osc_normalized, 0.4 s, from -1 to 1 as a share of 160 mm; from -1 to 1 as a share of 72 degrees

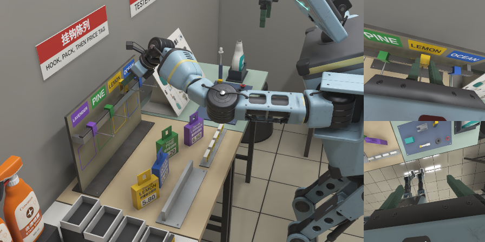R 357 -243 445, 0 0 -100, 0 -100 0, 110. L 783 181 310, 71 0 -71, -1 -100 0, 23. Base. Camera 127 1355 997, 29 -78 -55, -94 -34 -2

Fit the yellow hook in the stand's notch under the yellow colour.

[0.000, 0.000, 0.000, 0.000, 0.000, 0.000, -1.00, 0.004, 0.003, -0.143, 0.000, 0.000, 0.000, 1.00, 0.000, 0.000, 0.000]
